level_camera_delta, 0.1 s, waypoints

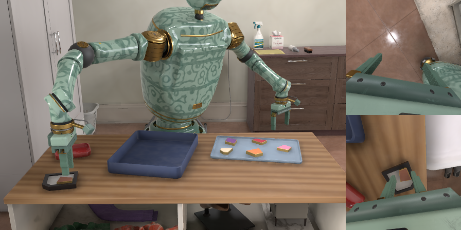R -339 519 1121, 0 100 0, -1 0 -100, 41. L 538 704 1972, 1 100 -1, -74 0 -67, 110. Camera 1216, -1 30 95, 100 3 0

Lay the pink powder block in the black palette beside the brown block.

R513480505500498499500 L500500500501500501500
